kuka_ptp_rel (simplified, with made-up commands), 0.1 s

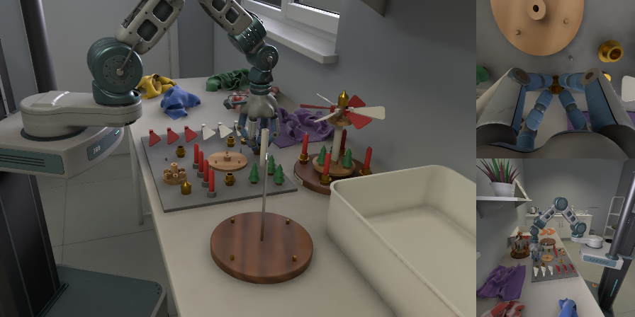R joints -11 -25 35 106 0 39 -42, 538 260 46, 0 0 -100, 20 98 0, 21, tips 0 -19 157, 19 0 157, 0 21 157, -20 0 157. Torso joints 583. Base. Camera 683 -854 563, -16 88 -45, 98 19 3

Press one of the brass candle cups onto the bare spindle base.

GRIP(12.0)
SET_thumb({thumb_x 0.0, thumb_y 3.0, thumb_z -0.1})
SET_index({index_x -1.5, index_y 0.0, index_z 0.0})
SET_middle({middle_x 0.0, middle_y -0.9, middle_z 0.1})
SET_ring({ring_x 1.1, ring_y 0.0, ring_z 0.0})
